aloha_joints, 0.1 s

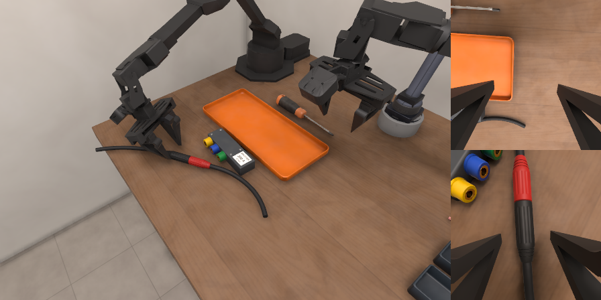R joints 13 42 65 21 80 68, 540 -281 836, -18 33 -93, 86 51 1, 51. L joints 65 40 40 2 100 65, 283 -14 964, -3 -1 -100, -1 100 -1, 66. Camera 716 224 1346, -39 -58 -71, -80 59 -5
[1.128, 0.701, 0.707, 0.032, 1.743, 1.138, 1.00, 0.232, 0.728, 1.138, 0.372, 1.394, 1.181, 0.77]

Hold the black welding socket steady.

[1.128, 0.701, 0.706, 0.032, 1.743, 1.138, 1.00, 0.229, 0.751, 1.147, 0.377, 1.371, 1.166, 0.57]
